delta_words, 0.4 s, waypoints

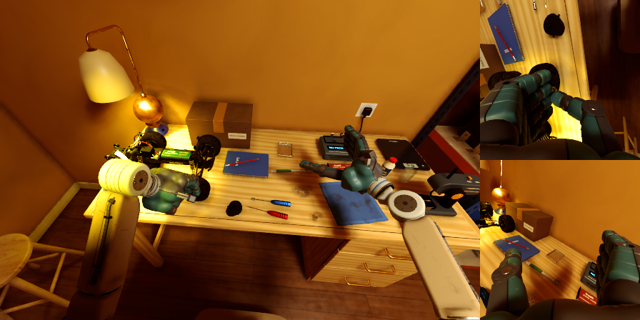R 312 472 502, -40 13 91, 86 -27 42, 156, tips 0 -96 181, 43 93 184, 14 93 184, -14 93 184, -43 93 184. L -199 557 374, 15 89 42, -28 45 -85, 0, tips 0 -4 171, 43 -28 185, 14 -28 185, -14 -28 185, -43 -28 185. Camera 695, 0 71 70, 100 0 0

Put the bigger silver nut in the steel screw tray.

R right 0 tipaway 0 L right 61 up 47 away 53 tipaway 4 cw 6 tipright 2t500497498i500501500m500500500r500501500l500501500
